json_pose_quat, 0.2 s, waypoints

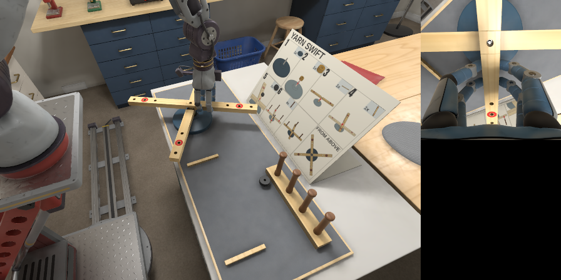R 629 115 91, 0 0 -100, 49 87 0, 24, tips 19 -20 146, 18 20 146, -18 20 146, -18 -20 146. Base. Camera 448 -479 608, 20 63 -75, 94 -35 -4
{"arm": {"position": [0.629, 0.115, 0.091], "rotation": [0.000, 0.252, 0.968, 0.000], "gripper": 0.024, "thumb": [0.019, -0.020, 0.146], "index": [0.018, 0.020, 0.146], "middle": [-0.018, 0.020, 0.146], "ring": [-0.018, -0.020, 0.146]}, "base": [0.000, 0.000, 0.000]}

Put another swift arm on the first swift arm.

{"arm": {"position": [0.628, 0.115, 0.085], "rotation": [-0.001, 0.252, 0.968, 0.000], "gripper": 0.009, "thumb": [0.019, 0.000, 0.137], "index": [0.018, -0.009, 0.133], "middle": [-0.018, -0.009, 0.132], "ring": [-0.018, 0.007, 0.134]}}
